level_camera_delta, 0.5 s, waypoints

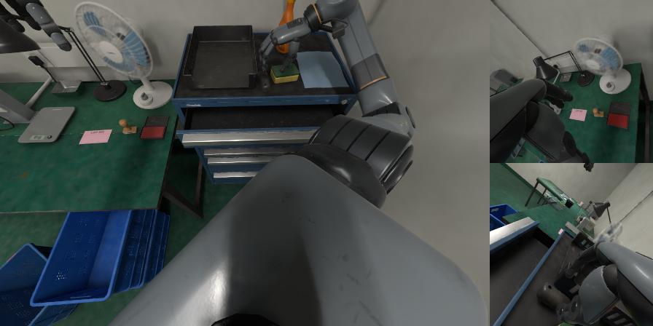R 98 328 539, -21 98 0, -98 -21 -2, 42, tips 16 17 123, 26 76 125, 6 76 124, -15 77 121. L -340 140 338, 0 100 0, 73 0 -68, 96, tips 17 13 122, 29 -106 123, 6 -107 125, -18 -107 121. Camera 1371, 0 88 47, 100 0 0

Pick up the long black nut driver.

R488553510500500500501t500499500i500500499m500500500r500500500 L500500501
